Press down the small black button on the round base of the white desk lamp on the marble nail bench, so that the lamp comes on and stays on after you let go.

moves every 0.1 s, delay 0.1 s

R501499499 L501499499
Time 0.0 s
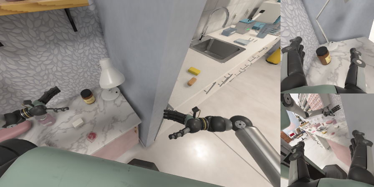C551 R535620294400507502505537593126t500425645i523574647m500574647r477574647e622609218 L376625337577508563558532425126t500576645i523426647m500426647r477426647e364588232

Lt500492504i500504502m500504502r500504502
Lt500462511i500514506m500514506r500514506
Lt500429507i500537510m500537510r500537510
Lt500404490i500558507m500558507r500558507
Lt500412476i500546504m500546504r500546504
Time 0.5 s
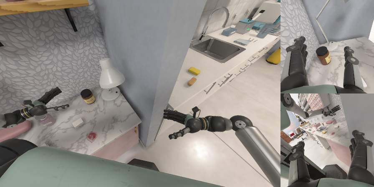C551 R535620294400507502505537593126t500425645i523574647m500574647r477574647e622609218 L376625338577508563558532425071t500535656i523447654m500447654r477447654e364588232

hold
Lt500474486
Lt500491494i500509498m500517498r500509498
Lt500496496i500511491m500525490r500511491
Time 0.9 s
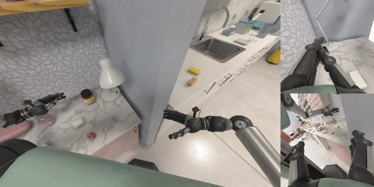C551 R535620294400507502505537593126t500425645i523574647m500574647r477574647e622609218 L376625338577508563558532425000t500479643i523484656m500469657r477484656e364588232

Lt500509500i500509474m500524473r500509474
Lt500517500i500503459m500517456r500503459
Li500493463m500513458r500493463
Lt500516503m500517465
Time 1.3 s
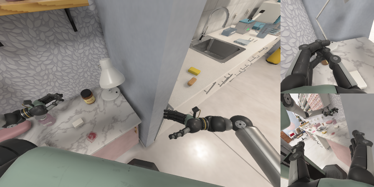C551 R535620294400507502505537593126t500425645i523574647m500574647r477574647e622609218 L376625338577508563558532425000t500488642i523498623m500476636r477498623e364588232

Lt500509500i500493492m500503485r500493492
Lt500506500i500496497m500499495r500496497
Lt500503500m500499498
L505500499499499501500t500502501i500499499r500499499
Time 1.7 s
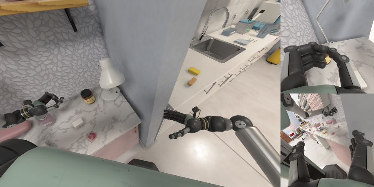C551 R535620294400507502505537593126t500425645i523574647m500574647r477574647e622609218 L376625338577508563558532425000t500499643i523489609m500487610r477489609e364588232

L511503500497498503500t500501501m500501499
L517507502494496506500
L522508503492494509500
L523508503491492510500t500499501m500501499
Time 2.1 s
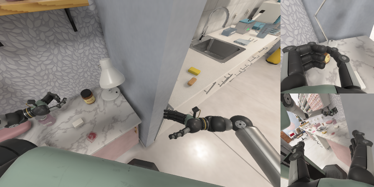C551 R535620294400507502505537593126t500425645i523574647m500574647r477574647e623609218 L381628339573517566560531426000t500501645i523489608m500488609r477489608e368594226

L522507504491491509500
L524508505491491509500t500499500
R500500499 L527510506491491509500
L530511506491491508500
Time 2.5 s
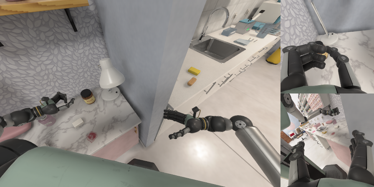C551 R535620294400507502505537593126t500425645i523574647m500574647r477574647e622609218 L391633341561536571565529430000t500500645i523489608m500488608r477489608e374600219

L532511507491490507500
L533510508493488507500
L532510509494488506500
L533511509495488504500
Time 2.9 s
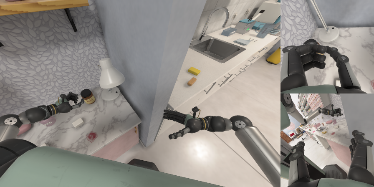C551 R535620294400507502505537593126t500425645i523574647m500574647r477574647e622609218 L404638345545550574572528437000t500500645i523489608m500489608r477489608e380607218

L535511511497487503500
L536511513497486502500e520522508
L538511515498486501500e524525512
L539512519498486500500
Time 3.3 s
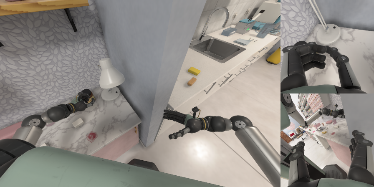C551 R535620294400507503505537593126t500425645i523574647m500574647r477574647e622609218 L419643351528556578582528451000t500500645i523489608m500489608r477489608e388616221

L538512522498486498500
L537513526498487497500
L536513528498489497500
L533512528499491498500
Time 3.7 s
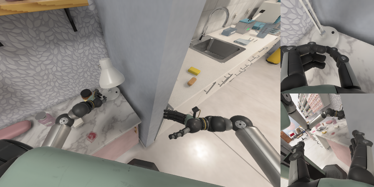C551 R535620294400507503505537593126t500425645i523574647m500574647r477574647e622609218 L435649361514558581591524467000t500500645i523489608m500489608r477489608e405629231

L528511526499492498500
L521509521500494499500
L515506515500496500500
L508503508e504501511
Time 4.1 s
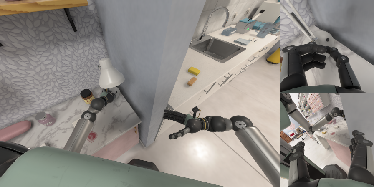C551 R535620294400507503505537593126t500425645i523574647m500574647r477574647e622609218 L445653371508559581595521475000t500500645i523489608m500489608r477489608e414633239

hold
L499500500
hold
hold
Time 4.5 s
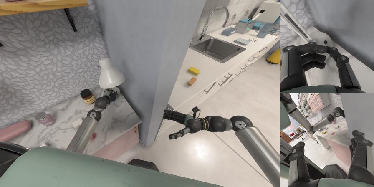C551 R535620294400507503505537593126t500425645i523574647m500574647r477574647e622609218 L448654373506559581595522477000t500500645i523489608m500489608r477489608e416633241

hold
hold
L499498499
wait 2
L499500500
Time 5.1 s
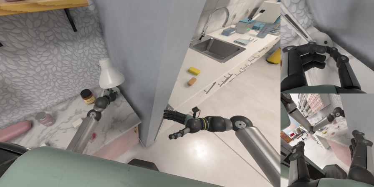C551 R535620294400507502505537593126t500425645i523574647m500574647r477574647e622609218 L448654373506559581595522477000t500500645i523489608m500489608r477489608e415633241

L499505506
L499510513
L498517521
L498522526
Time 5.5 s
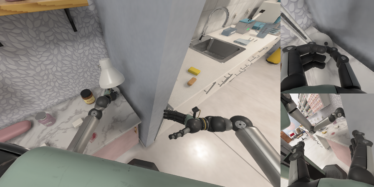C551 R535620294400507503505537593126t500425645i523574647m500574647r477574647e622609218 L447659379506559581595522477000t500500645i523489608m500489608r477489608e417634246

L499519523
L499513517
L499506508
hold
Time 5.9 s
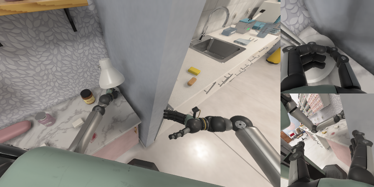C551 R535620294400507503505537593126t500425645i523574647m500574647r477574647e622609217 L447665386506559581595522477000t500500645i523489608m500489608r477489608e420634252

hold
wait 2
L500501499
L500503499
L499504499
